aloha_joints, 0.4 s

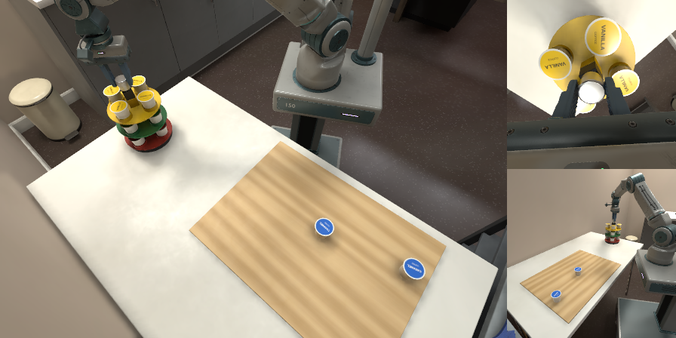R joints 45 42 -29 73 19 70 -95, 350 -534 239, -1 -1 -100, 37 -93 0, 34. Torso joints 484. Base. Camera 862 6 743, -52 -16 -84, -26 97 -3
[0.779, 0.725, -0.497, 1.271, 0.327, 1.225, -1.658, 0.31, 0.484, 0.000, 0.000, 0.000]

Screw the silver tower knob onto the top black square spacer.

[0.683, 0.764, -0.675, 1.277, 0.459, 1.249, -0.834, 0.22, 0.484, 0.000, 0.000, 0.000]
